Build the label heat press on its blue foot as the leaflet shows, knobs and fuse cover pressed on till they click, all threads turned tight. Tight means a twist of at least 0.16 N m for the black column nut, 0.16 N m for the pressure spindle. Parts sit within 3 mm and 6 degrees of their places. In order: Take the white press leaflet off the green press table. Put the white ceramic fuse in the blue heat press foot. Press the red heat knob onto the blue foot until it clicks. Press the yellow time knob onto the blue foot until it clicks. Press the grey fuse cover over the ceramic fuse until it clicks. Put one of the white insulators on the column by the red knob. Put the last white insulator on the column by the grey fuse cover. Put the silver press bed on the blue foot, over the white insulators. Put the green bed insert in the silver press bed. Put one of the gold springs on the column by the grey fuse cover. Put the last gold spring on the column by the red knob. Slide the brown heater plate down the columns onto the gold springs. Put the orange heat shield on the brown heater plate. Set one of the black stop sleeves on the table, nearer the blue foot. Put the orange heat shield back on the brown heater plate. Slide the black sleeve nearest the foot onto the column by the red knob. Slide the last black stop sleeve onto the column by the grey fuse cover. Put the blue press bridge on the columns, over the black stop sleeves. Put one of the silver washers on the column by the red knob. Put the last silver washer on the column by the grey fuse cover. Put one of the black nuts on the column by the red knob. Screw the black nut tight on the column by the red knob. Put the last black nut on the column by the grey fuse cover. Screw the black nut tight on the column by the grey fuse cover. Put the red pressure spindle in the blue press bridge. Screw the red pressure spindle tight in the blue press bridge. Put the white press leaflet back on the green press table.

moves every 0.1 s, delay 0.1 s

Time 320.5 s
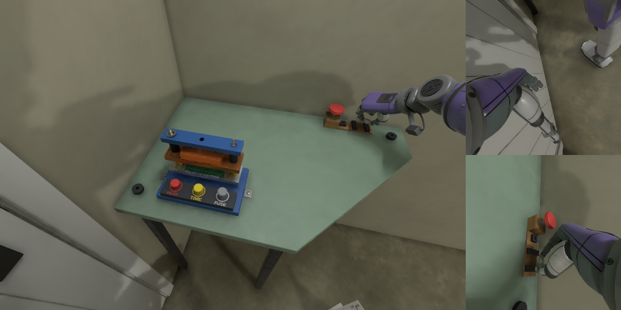C550 R608614380531589534426500567009t515529624i515563625m507544567r490541559e609542281 L425727182496576436523438425096t515512623i521394624m504394625r487393622e441602186 E488550

R455476478499497500500t500505499i500496499
R453476478500497501500t500503499i500497499m500500501r500500501
R453477477500497501500t500502499i500498499m500500502r500499501
R454479478499497501500r500499502
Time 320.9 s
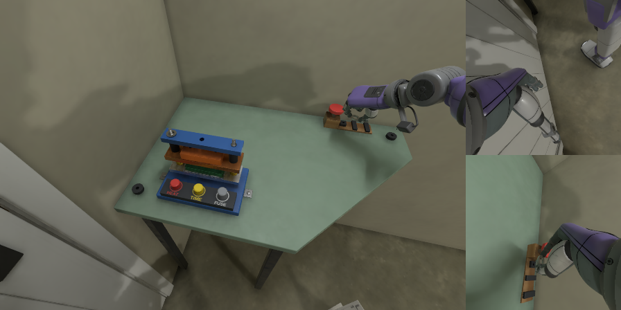C550 R589603371529589536422500563009t515529624i515563625m507544567r490542560e615534274 L425727182496576436523438425096t515512623i521394624m504394625r487393622e441602186 E488550

R454480478499498500500m500500502e502493497
R452481478499498500500t501506499i501494499e501493499
R452481478500498500500t501508498i501492498m500500498r500501498e498494504
R452482477500498501500
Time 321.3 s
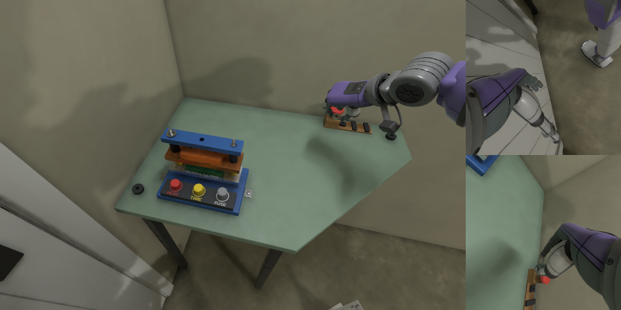C550 R567594360528589537420500560009t515529624i515563625m507544569r490541561e616531272 L425727183496576436523438425096t515512623i521394624m504394625r487393622e441602187 E488550

R452482477500497501500i501492498m500500497r500501497
R453484477m500500497r500501497
R451484477499498500500
R452485478499497500500
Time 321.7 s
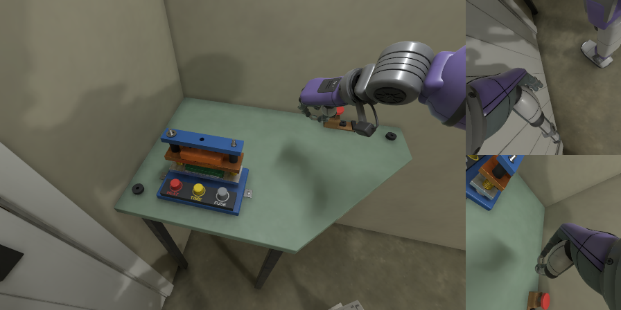C550 R548587352526589538418499558009t515530624i515563625m507544566r490542558e614530275 L425727183496576436523438425096t515512623i521394624m504394625r487393622e441602187 E488550

R452486477500497500500t500506499i501493498m499501499
R452487477500497500500i501494498e478493526
R450488477500497500500t500505499m500501500e474492529
R451491477500497500500t500505499i501496499m500500501r500500501e469494530
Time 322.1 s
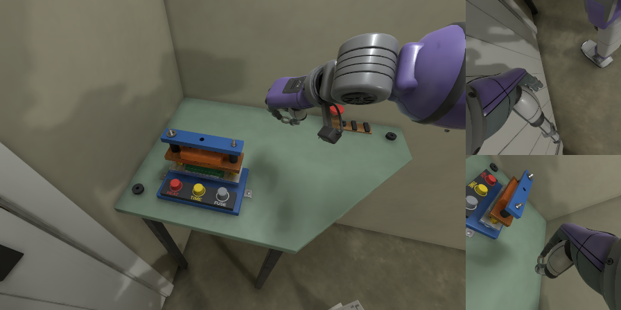C550 R528581342525589539416500554009t515529624i515562625m506545564r490543557e606529286 L425727183496576436523438425096t515512623i521394624m504394625r487393622e441602187 E488550

R452494476500497500500m500500502e465496530
R456497478500496500500t500506499i500495499e466497526
R464503483499496500500
R473508487499497500500
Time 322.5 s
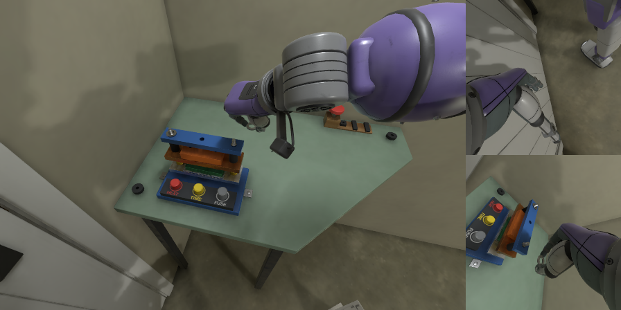C550 R508578332523589540414500550009t515529624i516563625m506545565r490543558e593527298 L425727182496576436523438425096t515512623i521394624m504394625r487393622e441602186 E488550

R486506493500498501500t501504499i501495499r500499501
Rt500502499i500496499m500499502r500499502
R500500500m500499503r500499503
Rt500501500i501497500
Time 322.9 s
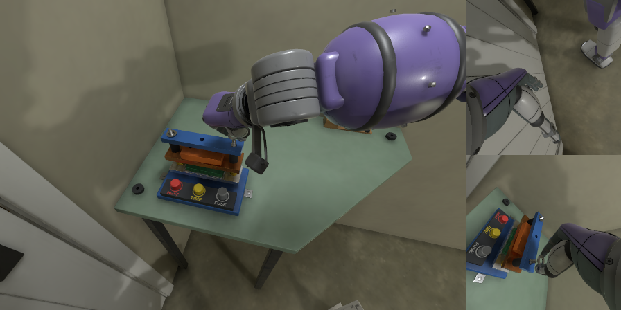C550 R500580329521589541412499548009t515529624i515563625m506544566r490542559e586528302 L425727183496576436523438425096t515512623i521394624m504394625r487393622e441602187 E488550

Rt500503499i501496499m500500503r500499502
R501503500t500505499i501494499m500500501
R501505500t500505499i500495499
R501508500t500504499i500497499
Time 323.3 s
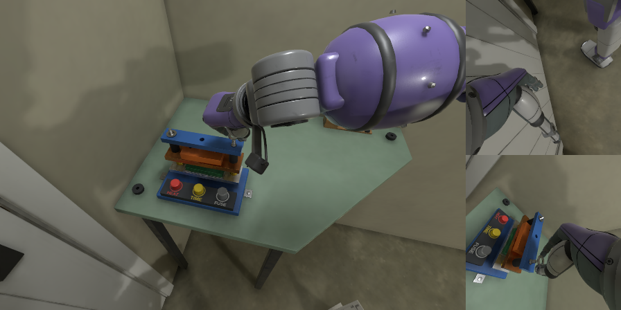C550 R500580329521589541412499548009t515529624i516563625m506543569r490541561e587529302 L425727183496576436523438425096t515512623i521394624m504394625r487393622e441602187 E488550

R500509501t500503500
R500510501t500502500m500500501
R500509500i500498500m500500502r500500501
R500506500r500500502
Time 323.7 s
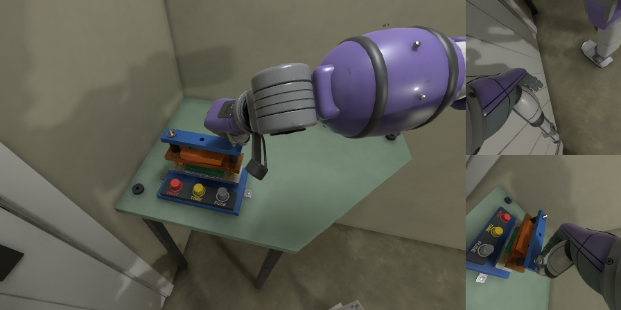C550 R500584329521589540412499548010t515528625i515563625m507543569r490541562e587531302 L425727183496576436523438425096t515512623i521394624m504394625r487393622e441602187 E488550

Rm500500502
Rt500502499
Rr500500501
Rt500501500i500499500
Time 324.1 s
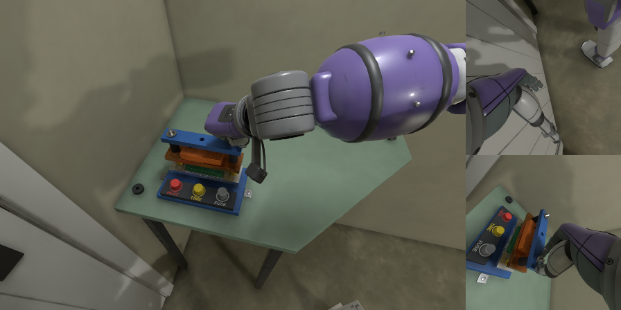C550 R500586329521589541412499548010t515529624i515563626m507543571r490541563e586532302 L425727183496576436523438425096t515512623i521394624m504394625r487393622e441602187 E488550

hold
Rt500500501i500501500r500500499
Rt500499500i500502500
Rt500498500i500503500
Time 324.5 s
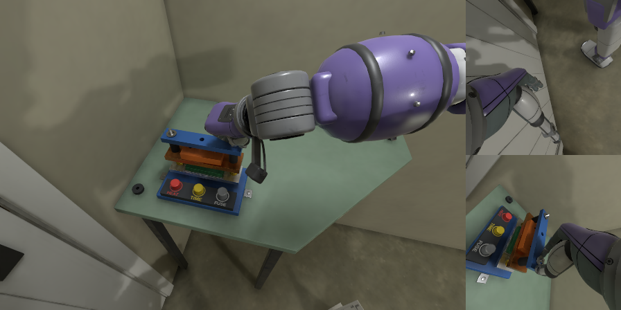C550 R500586329521589541412499548011t515528625i515563626m507543572r490541564e587532302 L425727183496576436523438425096t515512623i521394624m504394625r487393622e441602187 E488550

Rt500497500i500503500
Rt500495500i499508500r500500501
Rt501490499i500514499m500500501r500500502
Rt500491499i500516499m500500502
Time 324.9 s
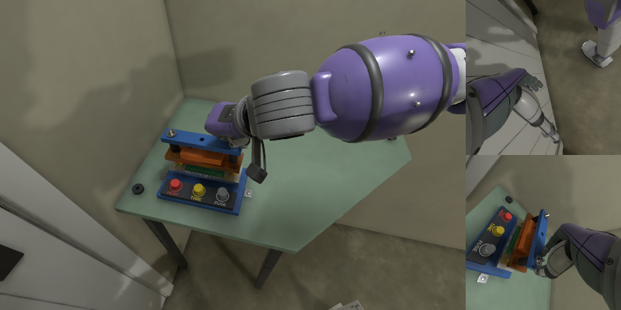C550 R500586329521589540412499548015t515525625i515567626m507543572r490541563e587532302 L425727183496576436523438425096t515512623i521394624m504394625r487393622e441602187 E488550

Ri500508500r500500502
Rt500498500i500501500
Ri500497500
hold
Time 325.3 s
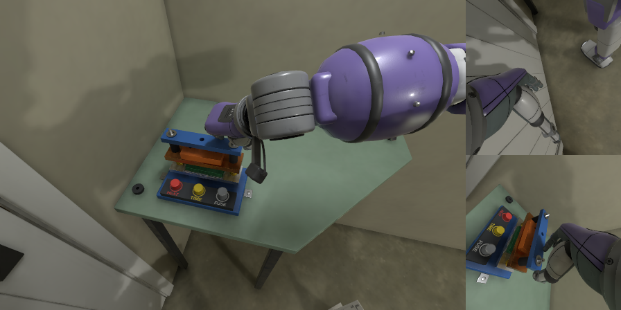C550 R500586329521589540412499548030t515516624i515579625m507543574r490540566e587532302 L425727183496576436523438425096t515512623i521394624m504394625r487393622e441602187 E488550

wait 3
R500499500
R498490500499501501500
R495479499498502501500
R486469499497506502500e484480508
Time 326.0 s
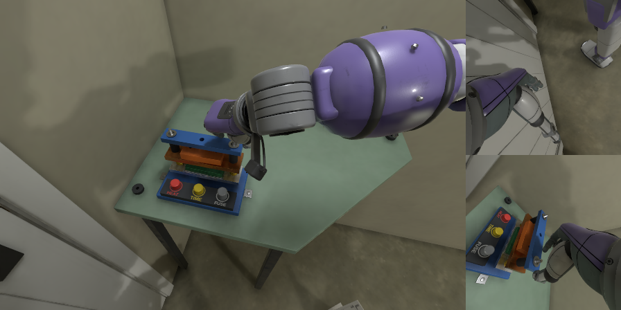C550 R500583329521590540412499548029t515516624i515578625m507543574r490540566e586531302 L425727183496576436523438425096t515512623i521394624m504394625r487393622e441602187 E488550

R479466500496509502500e476478512
R484478500496506502500e482485507
R494491499e493495502 Le500500502
hold
